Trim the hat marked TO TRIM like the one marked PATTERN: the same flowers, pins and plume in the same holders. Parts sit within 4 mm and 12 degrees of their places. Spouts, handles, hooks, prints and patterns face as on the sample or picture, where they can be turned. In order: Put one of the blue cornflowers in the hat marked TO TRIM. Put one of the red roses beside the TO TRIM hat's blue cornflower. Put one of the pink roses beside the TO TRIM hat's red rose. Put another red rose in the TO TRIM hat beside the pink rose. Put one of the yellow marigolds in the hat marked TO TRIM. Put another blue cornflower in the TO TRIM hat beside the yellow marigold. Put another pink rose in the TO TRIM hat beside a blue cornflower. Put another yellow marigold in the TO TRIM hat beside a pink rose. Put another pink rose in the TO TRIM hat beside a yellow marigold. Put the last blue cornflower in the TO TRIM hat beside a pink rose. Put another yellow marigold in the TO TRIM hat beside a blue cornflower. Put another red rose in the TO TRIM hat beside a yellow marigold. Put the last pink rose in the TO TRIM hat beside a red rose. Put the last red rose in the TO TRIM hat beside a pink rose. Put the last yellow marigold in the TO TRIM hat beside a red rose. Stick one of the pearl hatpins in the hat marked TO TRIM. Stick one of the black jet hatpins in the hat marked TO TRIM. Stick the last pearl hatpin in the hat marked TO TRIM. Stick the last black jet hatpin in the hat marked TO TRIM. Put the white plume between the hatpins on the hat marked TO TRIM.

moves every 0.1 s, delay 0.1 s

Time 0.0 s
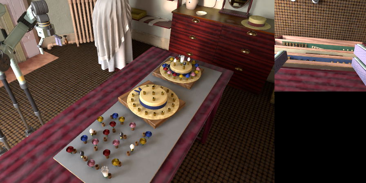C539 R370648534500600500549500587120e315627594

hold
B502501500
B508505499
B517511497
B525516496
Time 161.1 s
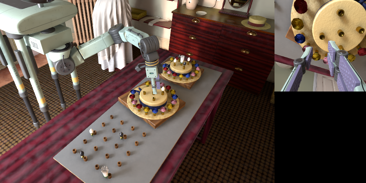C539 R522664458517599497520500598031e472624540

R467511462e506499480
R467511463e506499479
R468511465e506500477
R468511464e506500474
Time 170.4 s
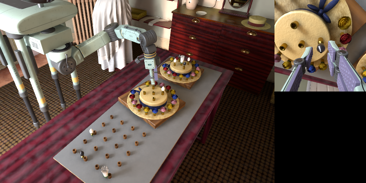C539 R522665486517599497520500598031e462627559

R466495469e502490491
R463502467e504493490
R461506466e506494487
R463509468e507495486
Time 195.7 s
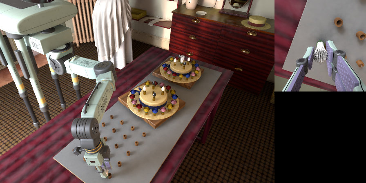C539 R468689361516599498512500599024e463635452

R500500500500500500494
hold
hold
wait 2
R500494500
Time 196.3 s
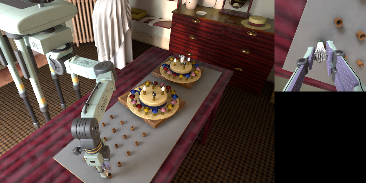C539 R468689361516599498512500599023e463635452

R501487502
R504477507
R508470515e505483513
R514471528e513481526
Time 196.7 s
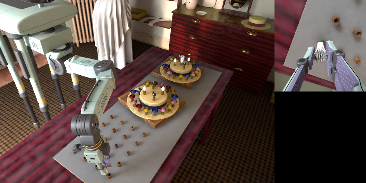C539 R469683362517599498512500599023e463633453

R519478539e520486538
R523483546e522488544
R525486548e520490546
R525487548e517492546
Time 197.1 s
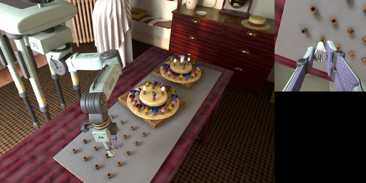C539 R477672380517599497512501599023e472625474

R524488547e514494545
R525488549e511493547
R524489548
R524489548
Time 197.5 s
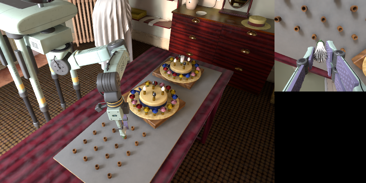C539 R486667399517599497512501599023e476623489

R524489547e503497543
R525488548e501497543
R524487548e499497542
R523489547e497498540
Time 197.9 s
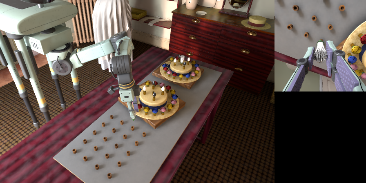C539 R497662420517599498512501599023e478622509

R525489548e495500540
R525488548e494501536
R524488547e492500534
R524489547e491500533
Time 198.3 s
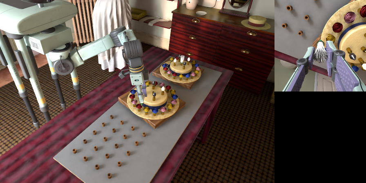C539 R507657441516599498512500599023e476622527

R525490548e490501532
R524492548e490503530
R522497545e491505527
R519505537e493508523
